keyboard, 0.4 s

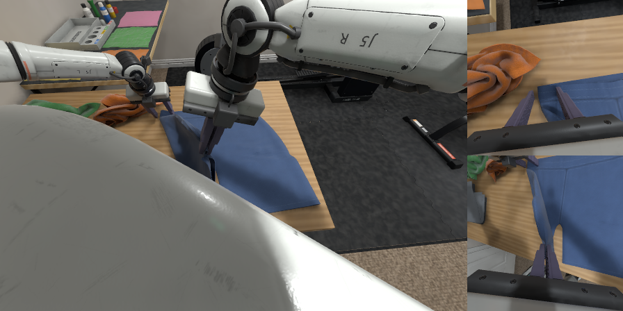R -65 329 234, -35 94 -3, 93 35 9, 4. L -289 512 536, -3 95 31, 99 0 12, 58. Base. Head 32 57. Camera 1329, 0 84 54, 100 0 0

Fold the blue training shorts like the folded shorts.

R> z2 L> d5 w1 x18
